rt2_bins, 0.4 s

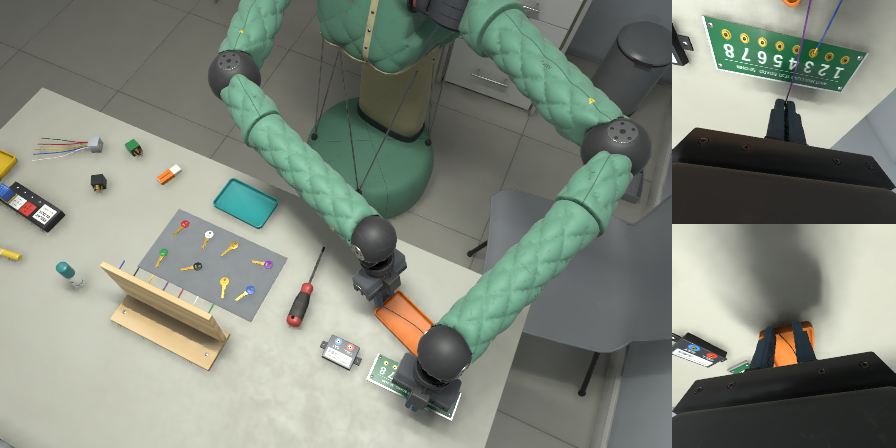R 734 500 27, 4 26 -97, -98 18 0, 25. L 889 672 52, 26 4 -97, -15 99 0, 3. Camera 1122 646 1108, -38 -28 -88, -60 80 1

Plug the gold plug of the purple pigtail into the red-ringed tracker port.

0 128 128 128 128 128 128 198 134 129 143 128 128 128 255
